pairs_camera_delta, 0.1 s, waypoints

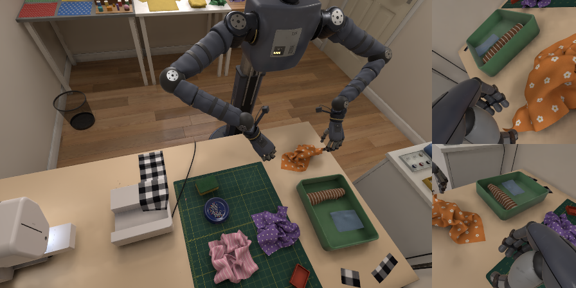R 228 24 974, 18 27 95, 69 65 -31, 34, tips 15 22 124, 21 72 126, 4 71 126, -12 72 122, -28 74 109. L 569 4 1120, -9 58 81, -3 -81 58, 38, tips 15 -20 125, 21 -73 126, 4 -73 125, -12 -74 122, -28 -76 109. Base. Camera 1677, 8 -58 -81

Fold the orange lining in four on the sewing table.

R: position x=+0 y=+0 z=+0 rotation rx=-0.5 ry=+0.2 rz=+0.6 grip=+1 thumb thumb_x=+0 thumb_y=+0 thumb_z=+0 index index_x=+0 index_y=+0 index_z=-1 middle middle_x=+0 middle_y=+1 middle_z=+0 ring ring_x=+0 ring_y=+0 ring_z=+0 little little_x=+0 little_y=+0 little_z=+0 | L: position x=-3 y=+19 z=+27 rotation rx=+0.0 ry=+0.0 rz=-0.3 grip=-1 thumb thumb_x=+0 thumb_y=+0 thumb_z=+0 index index_x=+0 index_y=+0 index_z=+0 middle middle_x=+0 middle_y=+0 middle_z=+0 ring ring_x=+0 ring_y=-1 ring_z=+0 little little_x=+0 little_y=+0 little_z=+0 | base forward=+0 left=+0 turn_left=+0.0
